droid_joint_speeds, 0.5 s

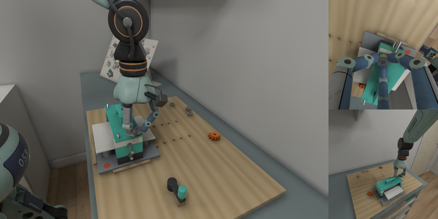R joints 19 22 117 3 36 168, 402 -140 971, 0 0 -100, -99 17 0, 19, tips 0 -18 146, 15 9 145, -15 9 145. Torso joints 313. Base. Camera 308 -504 1237, 37 79 -49, 91 -41 3

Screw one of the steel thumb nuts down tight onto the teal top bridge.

[0.00, 0.00, 0.00, -0.01, 0.00, -1.24, 0.82, 0.000, -0.012, 0.002, 0.012, 0.008, 0.004, -0.013, 0.008, 0.004, 0.000, 0.000, 0.000, 0.000]
